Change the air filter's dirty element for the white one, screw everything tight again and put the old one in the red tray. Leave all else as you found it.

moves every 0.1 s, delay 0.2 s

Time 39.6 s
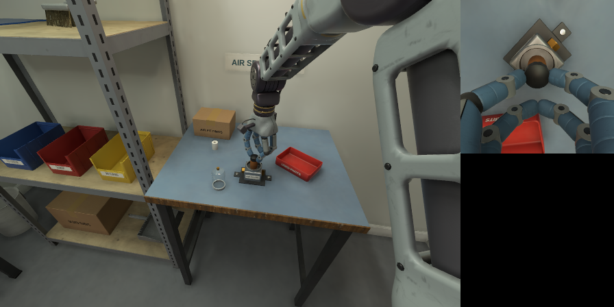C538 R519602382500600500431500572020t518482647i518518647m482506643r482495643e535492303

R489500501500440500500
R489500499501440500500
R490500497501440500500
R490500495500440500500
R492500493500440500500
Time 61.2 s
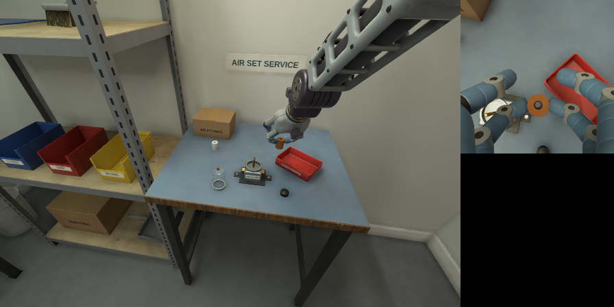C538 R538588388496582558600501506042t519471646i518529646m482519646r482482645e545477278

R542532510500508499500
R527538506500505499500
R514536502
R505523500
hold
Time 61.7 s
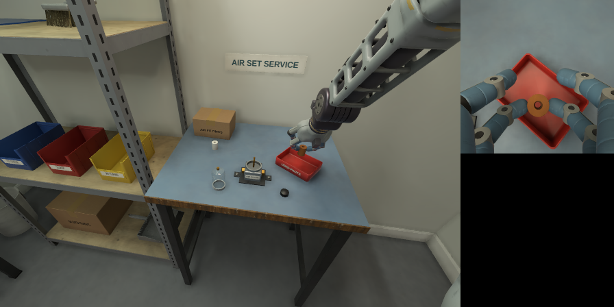C538 R558601393504582557600500493042t519471646i518529646m482519646r482482645e551482289

R501500500
hold
hold
R500509500
R500518500
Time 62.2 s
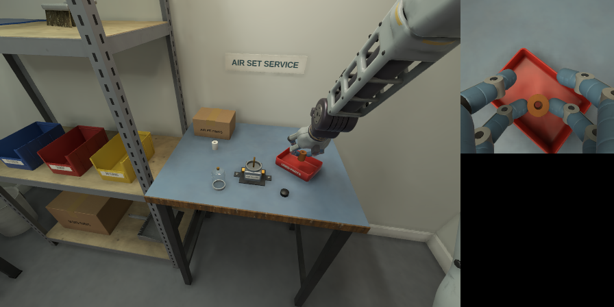C538 R559605393504582558600500493042t519471646i518529646m482519646r482482645e552485293

R500524500
R500522499
R500517499
R500511500
hold
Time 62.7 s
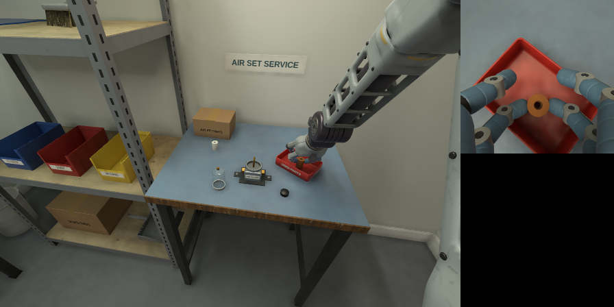C538 R559614393504582558600500493042t519471646i518529646m482519646r482482645e552488299

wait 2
Rm500497499r500504499
Rm500499500r500501500
Rt500499500i500501500m500501500r500499500
hold
Rt500498500i500502500m500501500r500499500
Rt500498500i500502500m500501500r500499500
Rt500495500i500506500m500505500r500495500
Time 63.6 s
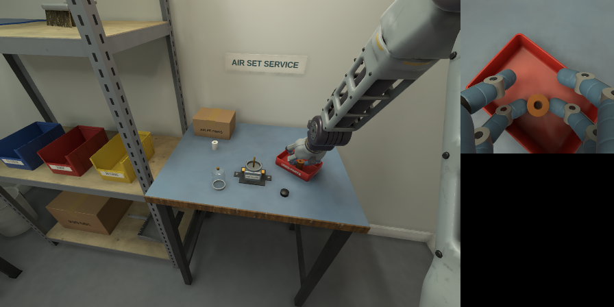C538 R559615393504582558600500493043t519470646i518529646m482520646r482481646e552489300

Ri500504500m500509500r500490500
Rt500497500m500511500r500488500
Rt499500500i500500501r500490500
R499492500t500502500i500499500m500505500r500493500
R499478500i500499500r500497501
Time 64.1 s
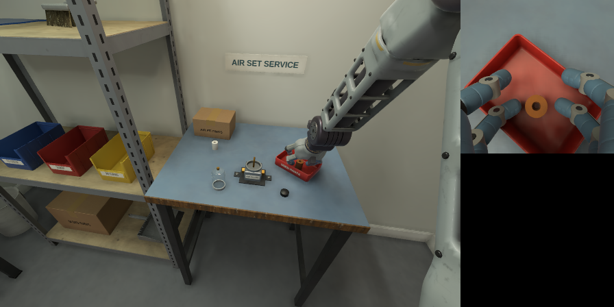C538 R559616393504582558600500493052t519465646i518534646m482529646r482471646e552489300

R490468504500499500500
R475469510500496500500
R460478516500492500500
R451489520500491500500
R447497522500490500500
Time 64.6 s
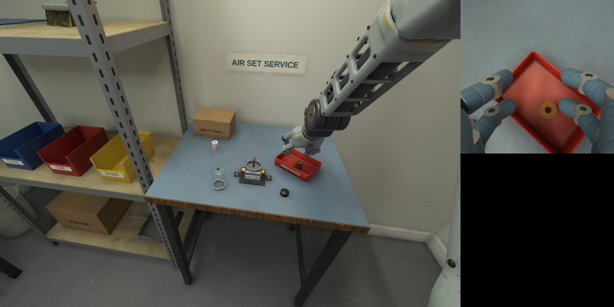C538 R553604395502582558600500496050t519467646i518533646m482532646r482467647e550485295

R445501522500490500500
R445500522500491501500
R444501522500491501500
R445500522501491501500
R445500522501491500500
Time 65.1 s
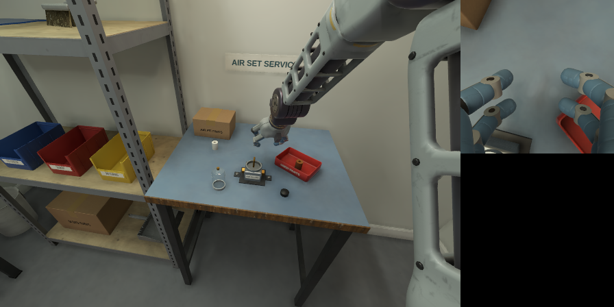C538 R529603405494582557599500511050t519467646i518533646m482532646r482467647e541489299

R445500522500492500500
R445500522500492500500
R446501521500493501500
R446501521500493501500
R451505520500494500500
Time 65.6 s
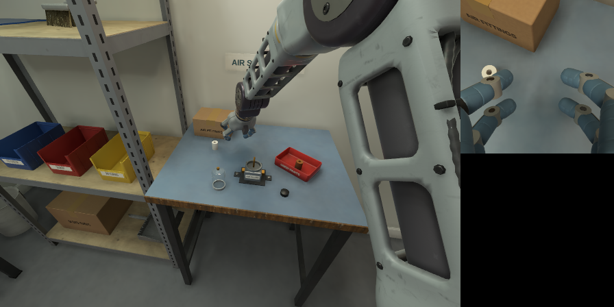C538 R501603415485582556597500526050t519467646i518533646m482532646r482467647e530496307

R461511516501495500500
R474514510501496500500
R488508505
R497502501
hold
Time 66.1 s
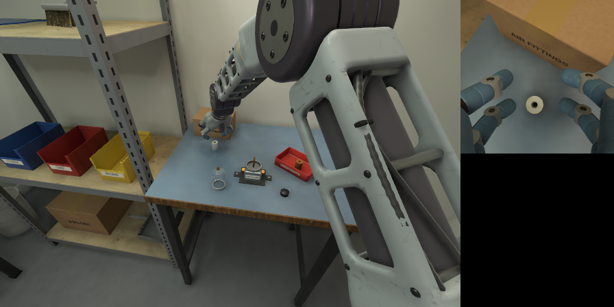C538 R478607424480582554594500535050t519467646i518533646m482532646r482467647e520506315

hold
R500508500i500499500m500499500r500502500
R499517499t500504500i500495500m500496500r500505500
R499522499
R499519498t500501500i500499500m500500501r500501500
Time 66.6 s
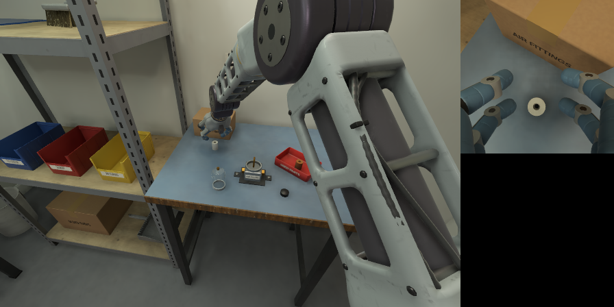C538 R478609424480581554594500535049t519467646i518533646m482532646r482468647e519507315

R500514499t500505499i500493499m500493499r500508498
R500510499t500501500i500499500m500499500r500501500
R500505500t500504500i500494499m500494499r500506499
Rt500499501i500501501m500501501r500498501
hold
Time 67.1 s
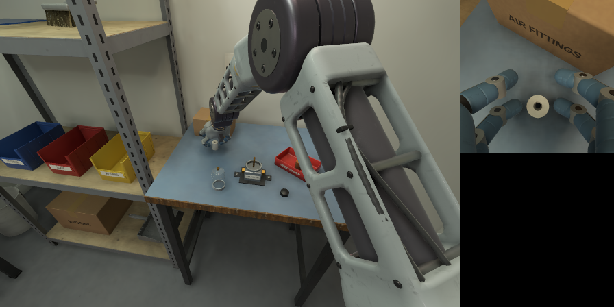C538 R478617423480581554594500535038t519472646i518527646m482527646r482474646e518511318

hold
Rm500494500r500506501
Rm500490498r500509498
Rm500490498r500510498
Rm500490498r500510497
Rm500491498r500509498
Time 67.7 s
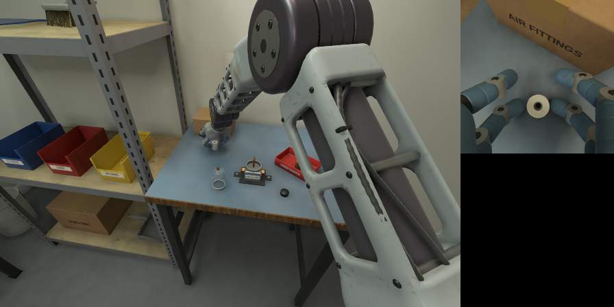C538 R478617423480581554594500535039t519472647i518527647m482521646r482479646e518511318

Rm500490497r500509497
hold
Rr500509497
hold
hold
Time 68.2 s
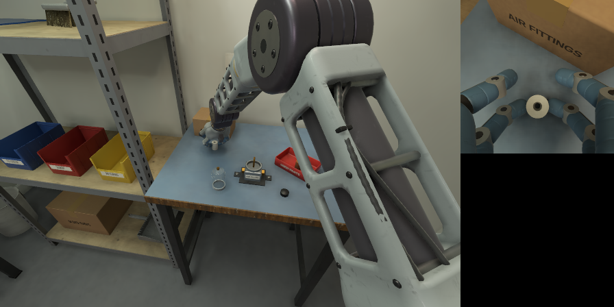C538 R478617423480581554594500535039t519472647i518527647m482518646r482482646e518511318

R500487500
R500472500
R500456499500500501500
R502452497
R510451489500501500500
R518458480
R526470469500502500500
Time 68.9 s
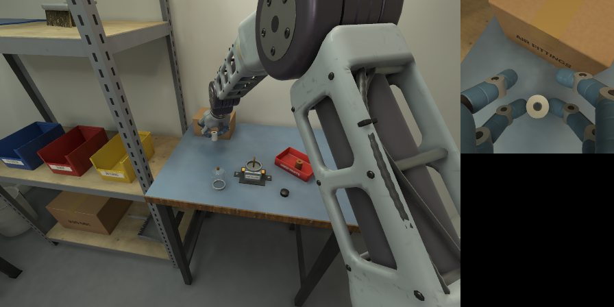C538 R478602423479581554594501535039t519472647i518527647m482518646r482482646e520504313

R531482463499503500500
R534492460499504500500
R535497460500504500500
R535499459500504500500
R536499459500504500500
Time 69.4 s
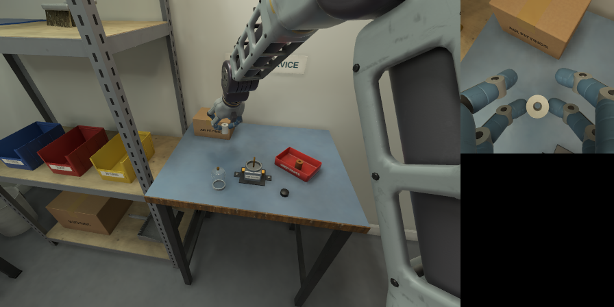C538 R491588408481581555595501531039t519472647i518527647m482518646r482482646e529489297

R536500459499504499500
R534502461499504499500
R527508468499504500500
R519513477
R511511489
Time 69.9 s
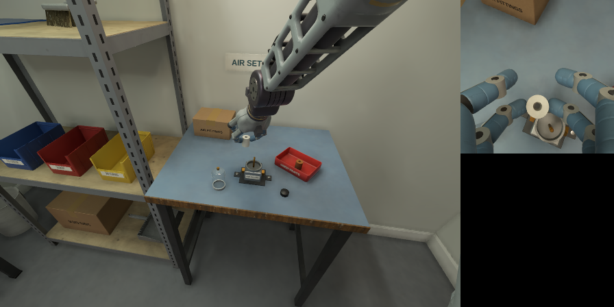C538 R509588388485581556597500525039t519472647i518527647m482518646r482482646e537479281

R505504496500501499500
hold
hold
hold
R500502501
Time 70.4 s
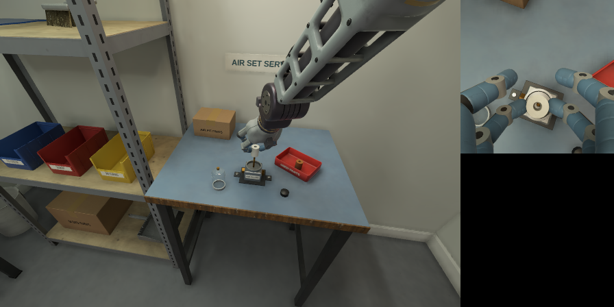C538 R515592382487581557598500522039t519472647i518527647m482518646r482482646e539478278

R500504502
R500507502
R500508501
R500511500
R500513499
